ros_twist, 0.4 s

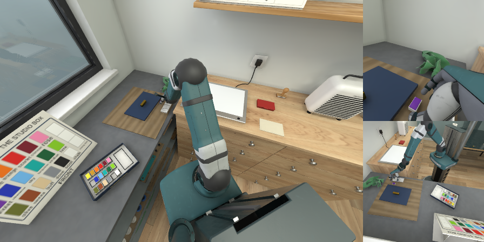R 690 34 49, 34 45 -83, 80 -60 0, 26, tips 15 19 124, 15 76 125, 6 43 74. Base. Camera 8 146 710, 54 -22 -81, -37 -93 0

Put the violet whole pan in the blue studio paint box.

twist: {linear: {x: 0.037, y: 0.006, z: -0.048}, angular: {x: -0.02, y: 0.01, z: 0.02}}
gripper: {position: 0.026}
thumb: {thumb_x: 0.000, thumb_y: 0.000, thumb_z: 0.000}
index: {index_x: 0.000, index_y: 0.000, index_z: 0.000}
middle: {middle_x: 0.000, middle_y: 0.000, middle_z: 0.000}
cmd_vel: {linear: {x: 0.000, y: 0.000}, angular: {z: 0.000}}
